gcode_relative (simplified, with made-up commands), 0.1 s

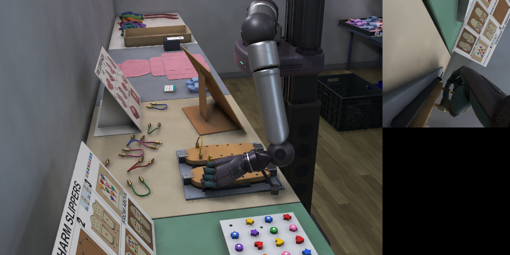R 346 416 45, 58 -72 -37, 77 64 -4, 0, tips 17 36 106, 19 57 108, 7 45 62, -10 44 55, -22 42 50. Base. Camera 495 1451 689, -10 -90 -42, -99 13 -4

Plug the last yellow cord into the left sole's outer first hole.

G91 G1 X-1.0 Y-0.1 Z-0.9
